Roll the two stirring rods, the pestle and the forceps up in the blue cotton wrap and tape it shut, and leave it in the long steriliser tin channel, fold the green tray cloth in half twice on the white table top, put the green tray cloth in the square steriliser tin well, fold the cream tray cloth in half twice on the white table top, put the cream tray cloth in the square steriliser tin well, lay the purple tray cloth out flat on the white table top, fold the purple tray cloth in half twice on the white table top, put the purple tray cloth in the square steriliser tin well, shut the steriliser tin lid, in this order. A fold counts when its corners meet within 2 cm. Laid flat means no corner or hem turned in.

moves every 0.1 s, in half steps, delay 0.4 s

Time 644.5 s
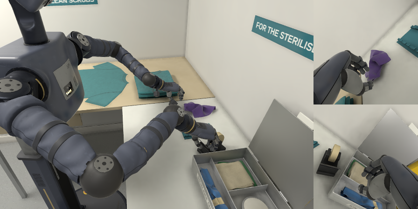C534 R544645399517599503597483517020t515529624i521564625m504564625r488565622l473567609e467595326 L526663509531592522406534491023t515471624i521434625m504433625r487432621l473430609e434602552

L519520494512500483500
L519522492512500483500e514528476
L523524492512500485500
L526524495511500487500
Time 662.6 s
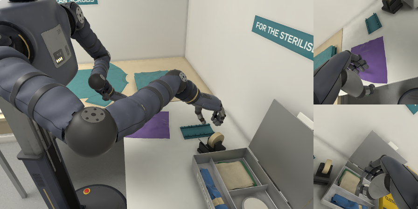C534 R544614400517599503597483517020t515529624i521564625m504564625r488565622l473567609e468563326 L454653460495600498408495462042t516482624i521425625m504425625r487424621l472422609e419605532

R498500500t500495500i500505500m500505500r500505500l500505500 L500498502500502500500
R491506509t500487500i500514500m500514500r500510500l500512500 L499500506
R482514518498500502500t500479500i500521500m500519500r500517500l499521500 L499500512500502500500
R471524531498498502500t500475500i500525500m500523500r500523500l499523498 L500500518500504500500
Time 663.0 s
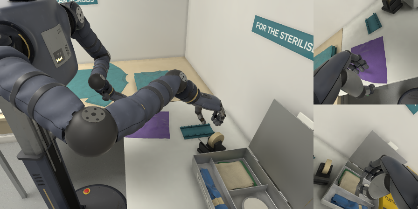C534 R544614400517599503597483517020t515529624i521564625m504564625r488565622l473567609e468563326 L454653460495600498408495462042t516482624i521425625m504425625r487424621l472422609e419605532

R462532542500498502500t500476500i500526500m500526500r500520501l500521494 L500500524500504498500
R458538545500498504500t500481500i500518500m500522500r500522499l500515493 L501500528500504498500
R457538547498498504500t500486499i500509499m500515500 L501500528500506498500
R456536545i500504499r500511499 L501500528502506498500
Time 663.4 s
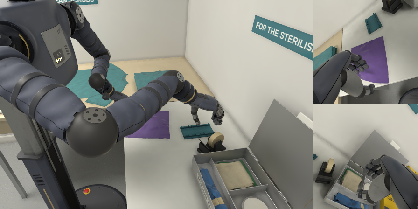C534 R541616402516599502597484517052t515514624i521581625m504580625r488578622l472584610e468564327 L455653462495600498407495464042t516482624i521425625m504425625r487424621l472422609e419603533

R457538547498498502500t500497499l499505497e505522530 L499498528502506498500
R459538547498498504500 L501498528
R459536547500498504500 L501500528500504500500
R456538545500498504500 L501500528500506498500
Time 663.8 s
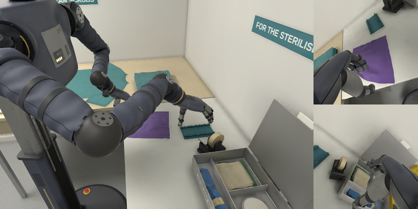C534 R532624412513599502597486519096t515490624i521602626m504605626r488603622l473600605e468569332 L455653468497600498406496467042t516482624i521425625m504425625r487424621l472422609e418598539

R455538547 L501500528500506498500
R456536545498498502500 L499500526500506498500
R458536545498498504500e500522538 L499500528502506498500
R458538545498498504500e498522540 L501500528
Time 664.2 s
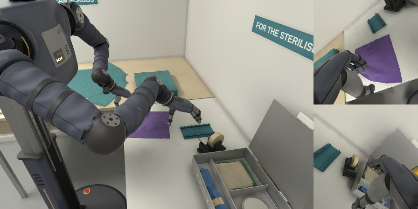C534 R523633423511599502597489520096t515488623i521604625m504607626r488607622l472601604e469575339 L455653475497600499404497471042t516482624i521425625m504425625r487424621l472422609e417591545

R459538547500498502500e494526541 L501500528500504498500
R458538545500498502500 L501502528500508498500
R464538540500500502500 L499506530500510500500
R467540534498500504500 L499508530500512500500
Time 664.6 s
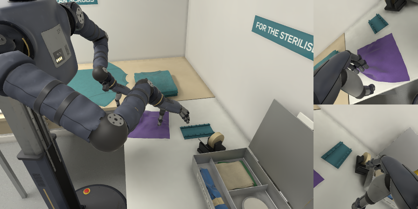C534 R513641433508600501597492521096t515488623i521604625m504607626r488606622l472601604e469581347 L455653481499600500403499475042t516482624i521425625m504425625r487424621l472422609e415584551

R469538531 L499508530500516500500
R471538531 L499510532500516500500
R473538531500500502500 L499512532500516500500
R473538529e489516533 L499510530500516500500
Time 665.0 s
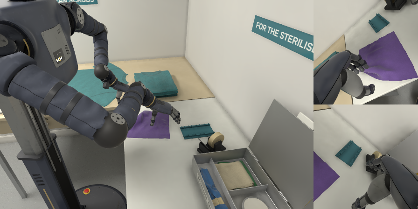C534 R505650442506600501597494522096t515488623i521604625m504607626r488606622l472601604e467588356 L455654487500600500402500481042t516482624i521425625m504425625r487424621l472422609e414575555

R473538529500500502500 L499510530500516500500
R473538531 L499510530500516500500
R473538531500500502500 L497512530500516500500
R473536529e467532532 L499510530500516500500
